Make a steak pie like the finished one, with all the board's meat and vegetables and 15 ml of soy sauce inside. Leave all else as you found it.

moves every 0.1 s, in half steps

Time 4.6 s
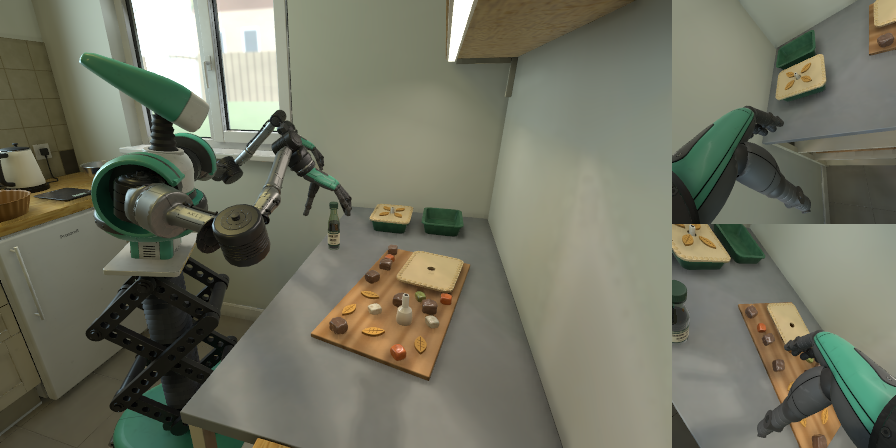C521 R492582485499600500599501516096t515488623i521606624m504606625r487607622l472604602e454565403 L470572598500600500401500484096t515512623i521394624m504394625r487393622l472396602e385579613

hold
hold
R497500501504500502500
R495504506506502505500
R491506509511504510500e498500495
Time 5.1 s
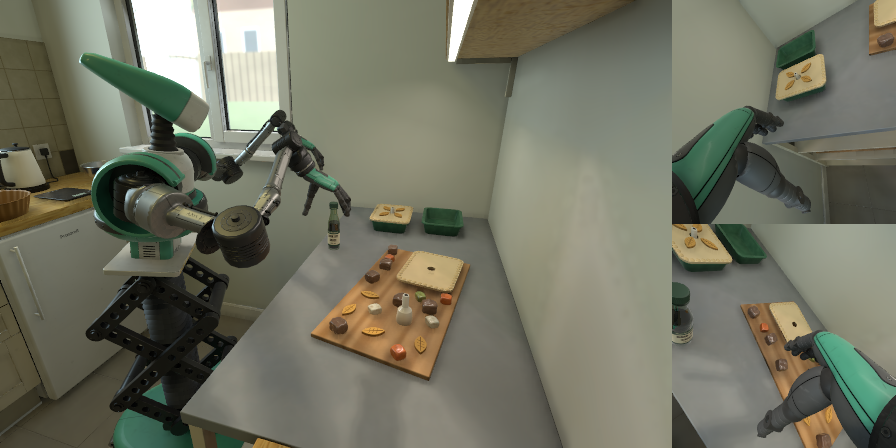C521 R491582487496600504599503515096t515488623i521606624m504606625r487607622l472604602e454566403 L470572598500600500401500484096t515512623i521394624m504394625r487393622l472396602e385579613

R487508512517504515500e495496488
R481508515522506518500e493498487
R478508518525508522500e493502487
R473506522528510528500e492502485
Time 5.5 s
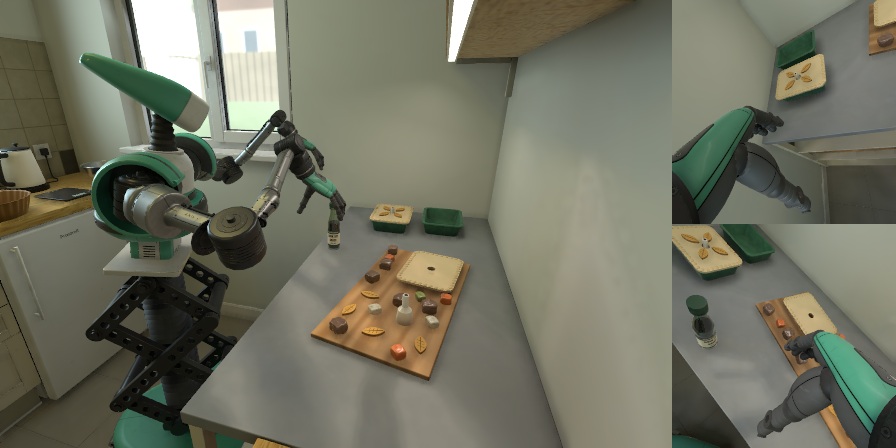C521 R487584491482596521598516511096t515488623i521606624m504606625r487607622l472604602e453565400 L470572598500600500401500484096t515512623i521394624m504394625r487393622l472396602e385579613

R469502525535512533500e489502481
R467496526538516540500e488502480
R464490527540520545500e487502478
R463480528544524551500e485500477
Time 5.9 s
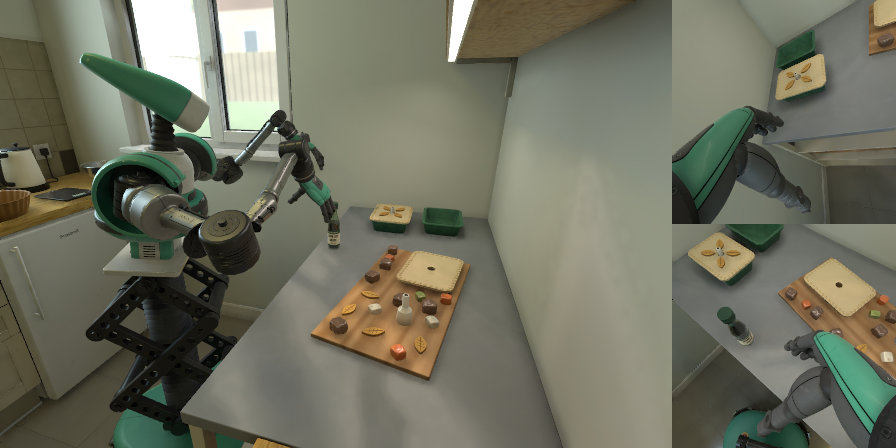C521 R478582498460576550590543507096t515488623i521606624m504606625r487607622l472604602e450566396 L470572598500600500401500484096t515512623i521394624m504394625r487393622l472396602e385579613

R466470528545528557500e483500476
R469456527546532564500e483500476
R473446522549536572500e479500471
R483434516550540579500e477500470
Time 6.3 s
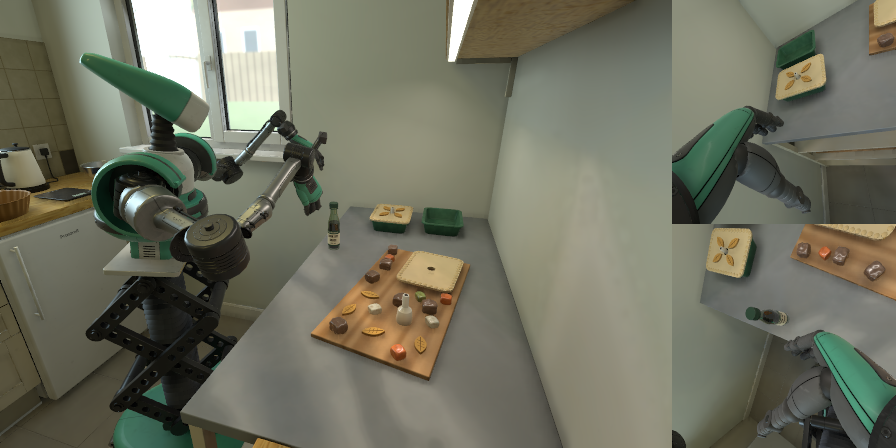C521 R472570505450529582560579509096t515488623i521606624m504606625r487607622l472604602e446566391 L470572598500600500401500484096t515512623i521394624m504394625r487393622l472396602e385579613

R495422509549540585500e476500472
R508414502550540592500e476500472
R521410495550540600500e474502471
R529414488550538604500e473508473
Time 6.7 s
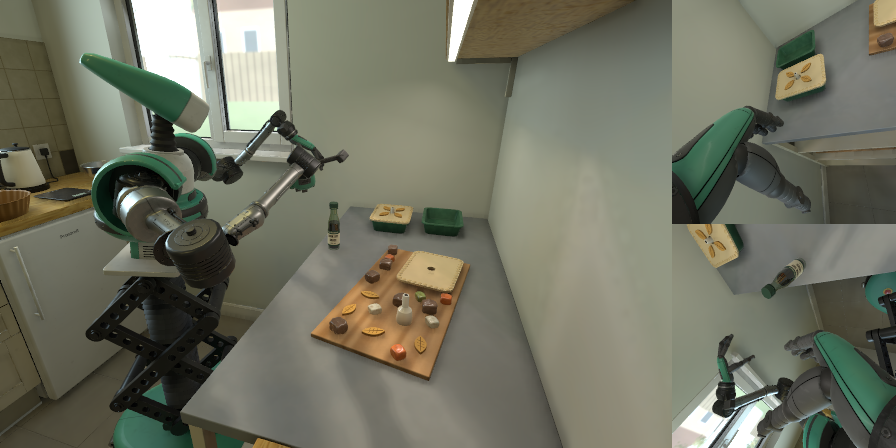C521 R475549505481468593501595532096t515488623i521606624m504606625r487607622l472604602e441566385 L470572598500600500401500484096t515512623i521394624m504394625r487393622l472396602e385579613

R533418483552536609500e473510477
R538432479554532615500e472516479
R544452475556528620500e473522482
R554478469553528626500e473522482
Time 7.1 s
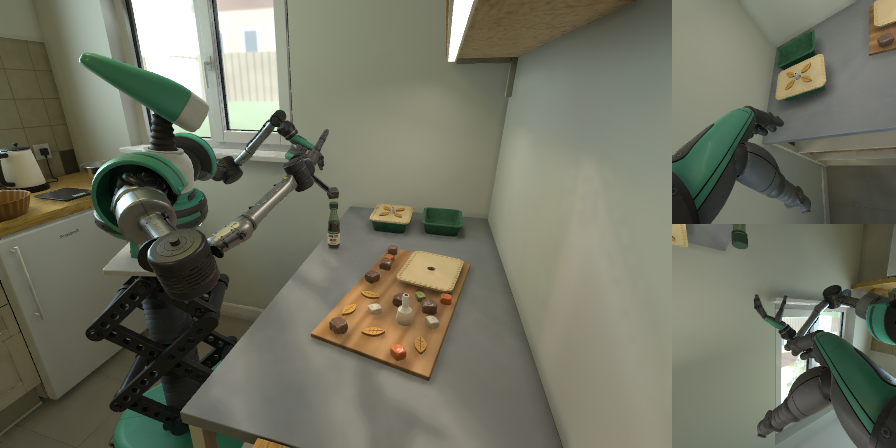C521 R487535500544445571446547570096t515488623i521606624m504606625r487607622l472604602e435568380 L470572598500600500401500484096t515512623i521394624m504394625r487393622l472396602e385579613

R563506465548528627500e474522485
R567532460546528626500e476518486
R569556457542530625500
R565582457537530622500
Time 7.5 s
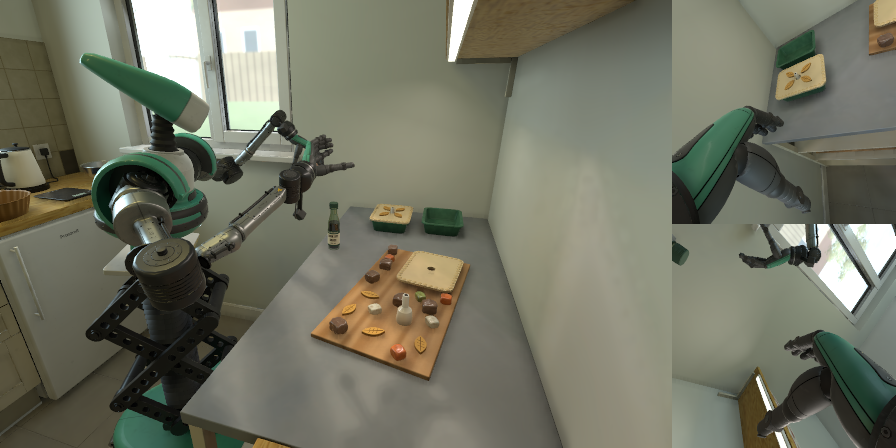C521 R504546489590495544456468584096t515488623i521606624m504606625r487607622l472604602e430571377 L470572598500600500401500484096t515512623i521394624m504394625r487393622l472396602e385579613

R553600457533532620500e488514496
R535612462528534617500e492514498
R514610469523534610500
R496594478516534598500
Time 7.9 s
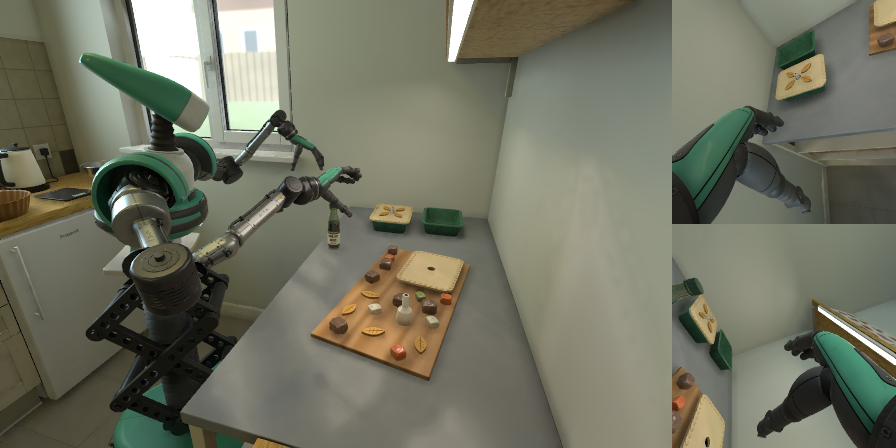C521 R510572481573562528521440577096t515488623i521606624m504606625r487607622l472604602e429573376 L470572598500600500401500484096t515512623i521394624m504394625r487393622l472396602e385579613

R486572484510534581500
R483552485506534568500e521494513
R483538485504536558500e524488514
R483526485502538550500e527490518
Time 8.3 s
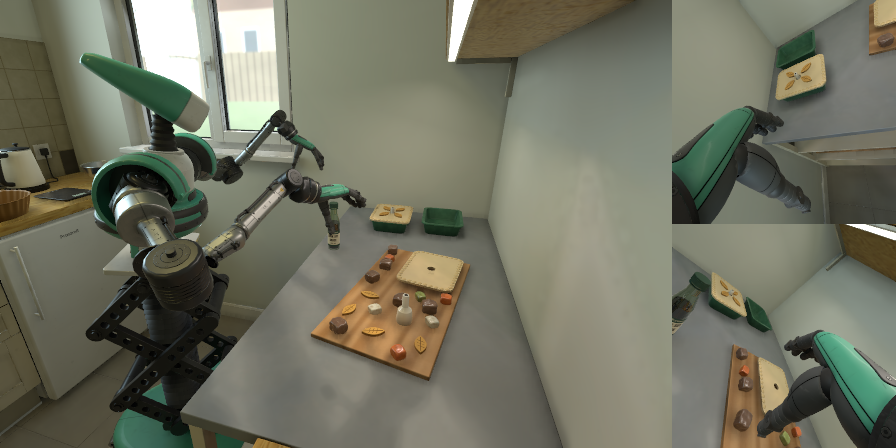C521 R505584477540590518566458562096t515488623i521606624m504606625r487607622l472604602e433573379 L470572598500600500401500484096t515512623i521394624m504394625r487393622l472396602e385579613

R480518486499536542500e526490520
R479514485497534537500e523490516
R480512483497534532500e521490515
R480510483494532529500e521490515
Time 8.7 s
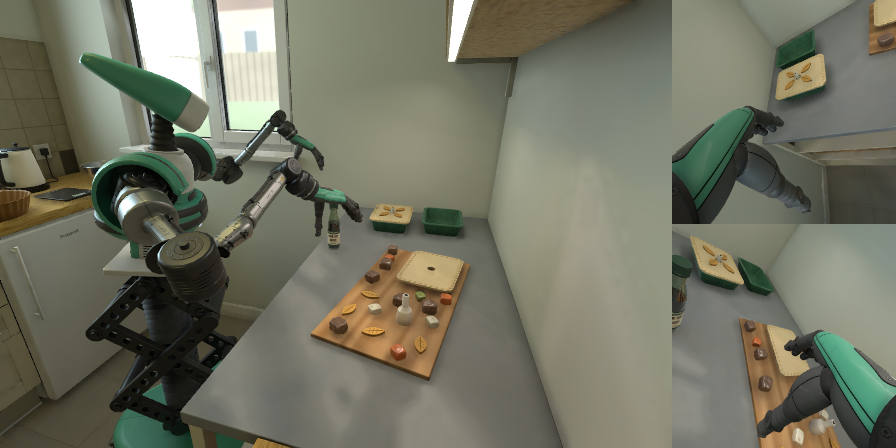C521 R499588474518598509588480542096t515488623i521606624m504606625r487607622l472604602e438571383 L470572598500600500401500484096t515512623i521394624m504394625r487393622l472396602e385579613

R479504485494530524500e520488517
R481502484495526520500e516490513
R483500485495522515500e512492511
R484500487494520512500e512492511
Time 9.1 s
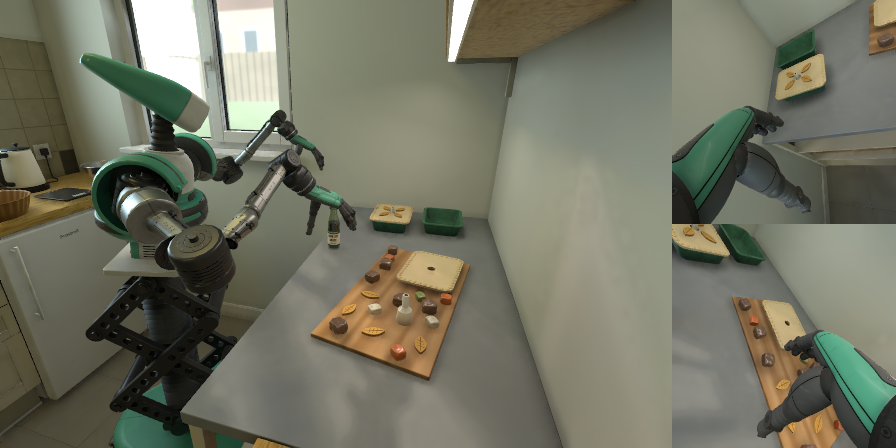C521 R495588470505600503597494525096t515488623i521606624m504606625r487607622l472604602e441569385 L470572598500600500401500484096t515512623i521394624m504394625r487393622l472396602e385579613

R486500488495516509500
R491498491496512507500
R494498495497508505500
R496498498498506504500
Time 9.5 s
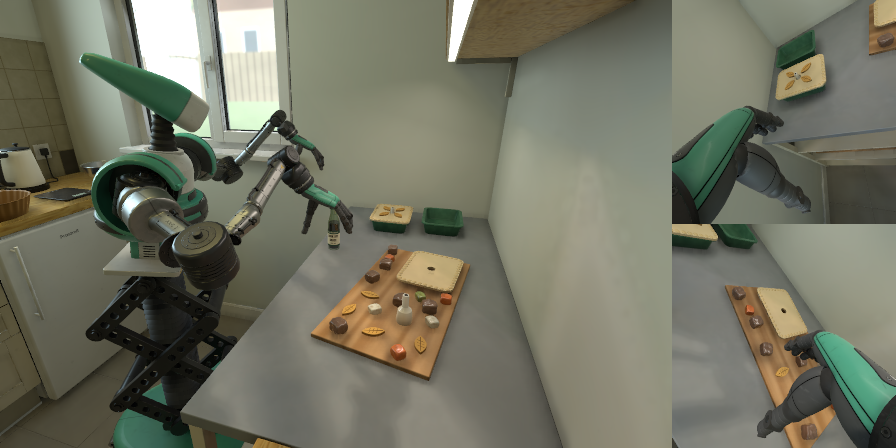C521 R493588468500600500599500517096t515488623i521606624m504606625r487607622l472604602e443568387 L470572598500600500401500484096t515512623i521394624m504394625r487393622l472396602e385579613

hold
hold
hold
B501502497
B502506489
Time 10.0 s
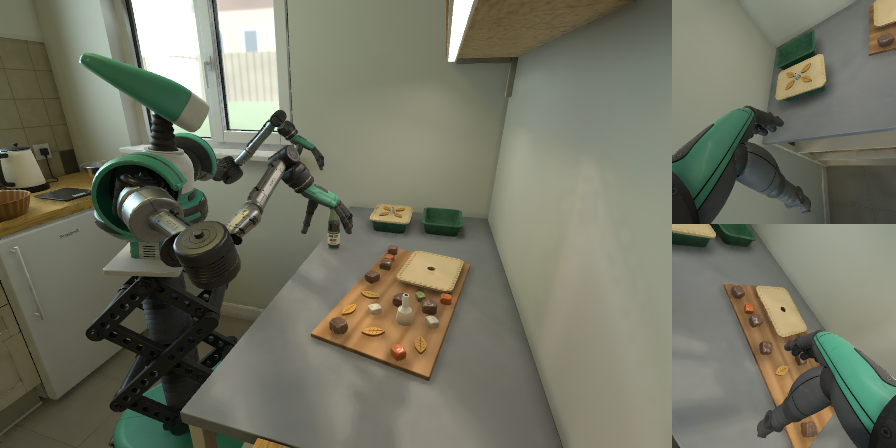C521 R493588468500600500599500516096t515488623i521606624m504606625r487607622l472604602e443568387 L471572597500600500401500484096t515512623i521394624m504394625r487393622l472396602e385579613

R500500500 B504513478
B507520466
B510527456
B513532446
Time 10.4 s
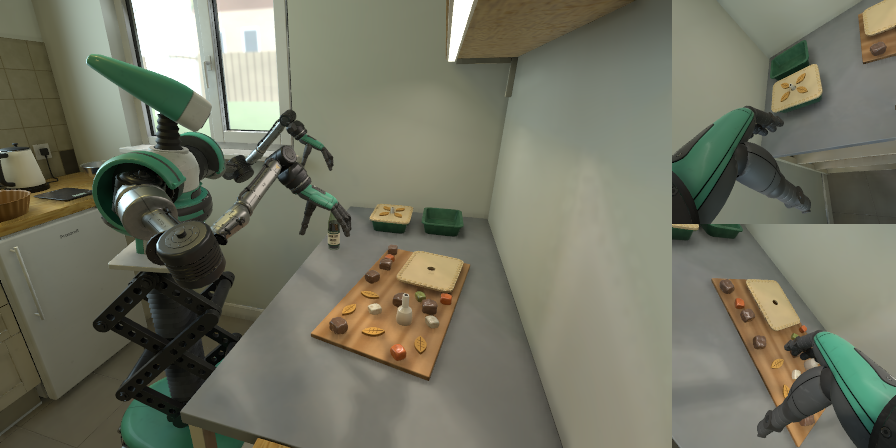C521 R491588464500600500600500506096t515488623i521606624m504606625r487607622l472604602e434568389 L482572595500600500400500493096t515512623i521394624m504394625r487393622l472396602e399579619

B515536438
L502500501 B516540431
B517543427
B518544424
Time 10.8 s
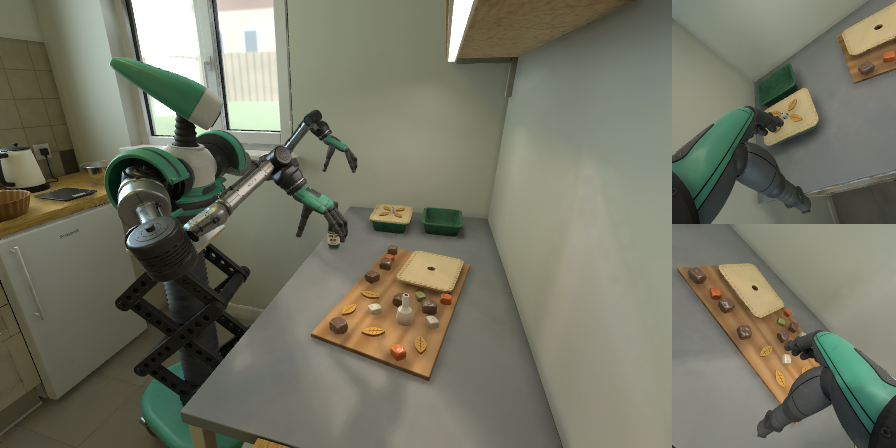C521 R489588458500600500599500486096t515488623i521606624m504606625r487607622l472604602e417568395 L507572588500600500401500514096t515512623i521394624m504394625r487393622l472396602e430579628

B519544423
B518544423
B517543425
B516541430
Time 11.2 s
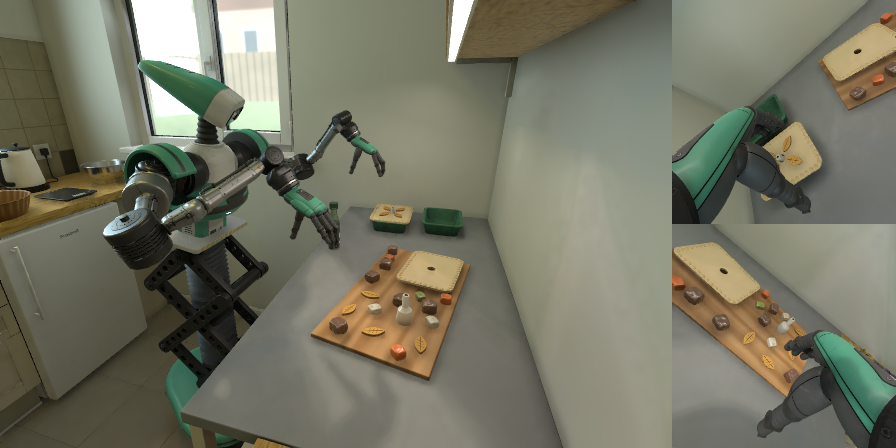C521 R485588451500600500593500463096t515488623i521606624m504606625r487607622l472604602e400568407 L532572574500600500407500537096t515512623i521394624m504394625r487393622l472396602e466579631

B515537437
B513532445
B511527453
B508521463
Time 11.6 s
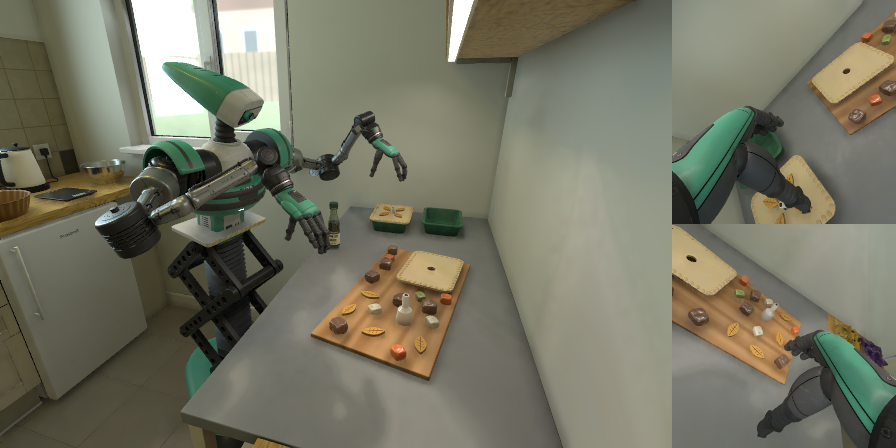C521 R481588447500600500585500448096t515488623i521606624m504606625r487607622l472604602e390568417 L548572559500600500415500552096t515512623i521394624m504394625r487393622l472396602e493579627

B505515475
B502508487
hold
hold
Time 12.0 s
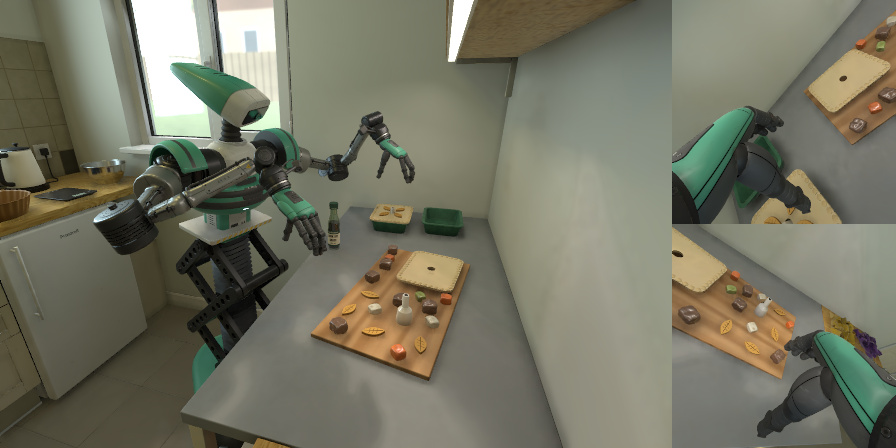C521 R479588446500600500583500444096t515488623i521606624m504606625r487607622l472604602e387568421 L552572555500600500417500556096t515512623i521394624m504394625r487393622l472396602e501579625

hold
hold
hold
hold
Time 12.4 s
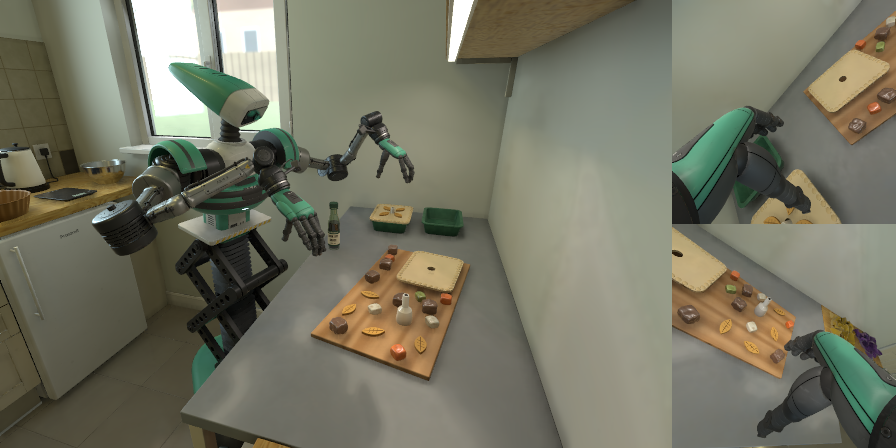C521 R479588445500600500583500444096t515488623i521606624m504606625r487607622l472604602e387568421 L552572555500600500417500556096t515512623i521394624m504394625r487393622l472396602e501579625

hold
hold
L506504501498492499500t500498501i500502501m500503500r500503500l500502501
L514510503497482501500t500492501i500508501m500508500r500509500l500506503
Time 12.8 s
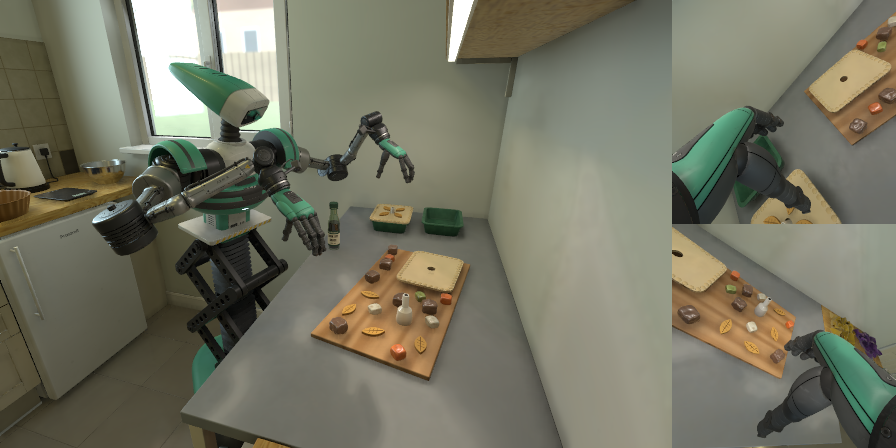C521 R479588445500600500583500444096t515488623i521606624m504606625r487607622l472604602e387568421 L553573555500600500416501554096t515512623i521395624m504394625r487394622l472396602e501579625

L521514506496474500500t500489501i500511501m500512500r500512500l500508504
L526516506496468500500t500488500i500513500m500512500r500512500
L529518506495466502500t500488500i500511500m500512500r500512500l501504502
L529518506495464502500t500487500i500512500m500512500r500512500l501507503
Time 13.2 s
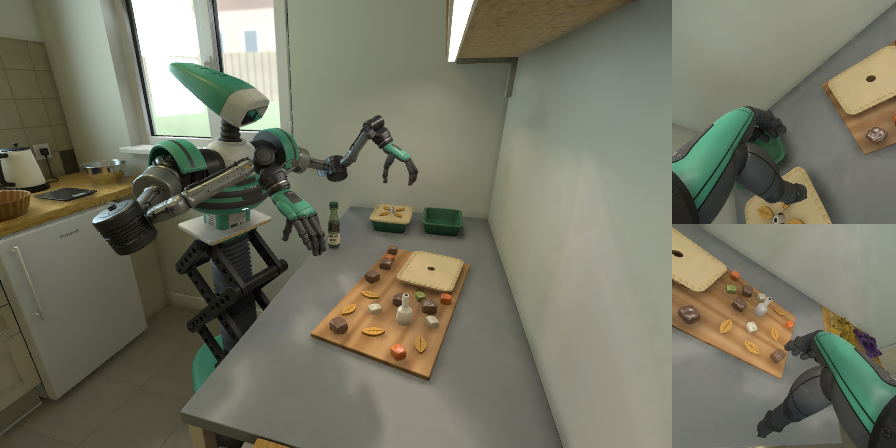C521 R479588445500600500583500444096t515488623i521606624m504606625r487607622l472604602e387568421 L558576556500600496406501534074t515498624i521410625m504409625r488409622l472404606e501580624

L529520506496464500500t500486500i500512500m500512500r500512500l501512503
L529518506494464499500t500494500i500506500r500507500l500509502
L529518506494464499500t500492500i500503500m500502500r500505500l500510500
L529520506496464500500t500501500i500502500m500502500r500502500l499500500
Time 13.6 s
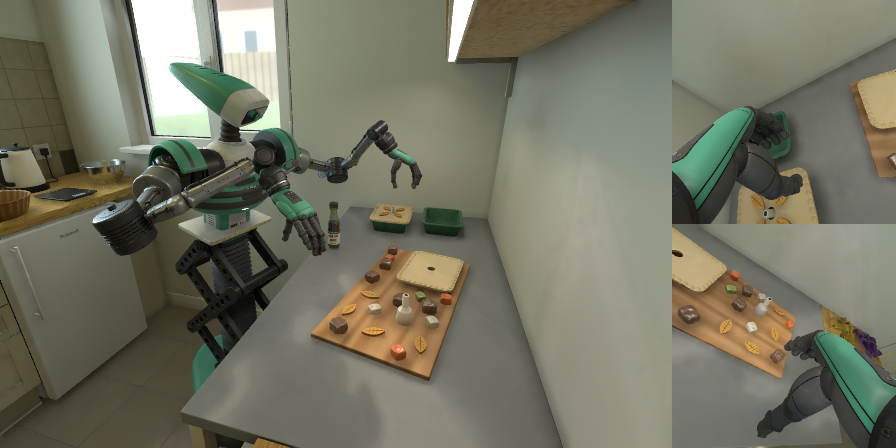C521 R479588445500600500583500444096t515488623i521606624m504606625r487607622l472604602e387568421 L565580557501600491400502507052t515486624i521420625m504420625r488420622l473416609e501581622

L529520506496464500500t500497500i500504500m500504500r500503500l500505500
L529520506494464499500t500494499i500505499m500503499
L530520506494464499500t501480497i500511499m500506499r500502500
L530520506496466500500t500499500i500501500m500501500
